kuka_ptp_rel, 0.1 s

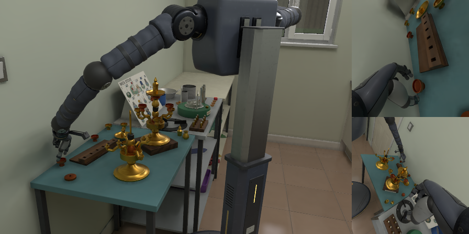R joints 110 73 -100 132 111 -57 -18, 373 -177 489, 0 0 -100, 28 96 0, 25, tips 15 19 124, 15 74 125, 6 44 74, -10 40 66, -21 40 59. L joints 10 60 -47 53 150 -18 -116, 431 589 53, 17 29 -94, -86 50 0, 53, tips 15 -13 124, 23 -81 125, 6 -81 125, -10 -40 66, -21 -39 60. Torso joints 910. Base. Camera -824 814 656, 79 -52 -33, -54 -84 3

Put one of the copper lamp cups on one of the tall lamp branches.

R: PTP_REL {A1 0.01, A2 0.04, A3 0.01, A4 0.05, A5 -0.01, A6 0.00, A7 0.01}
R: GRIP(24.2)
L: PTP_REL {A1 0.04, A2 -0.81, A3 0.49, A4 -1.11, A5 -0.13, A6 -0.47, A7 -0.66}
L: GRIP(53.1)
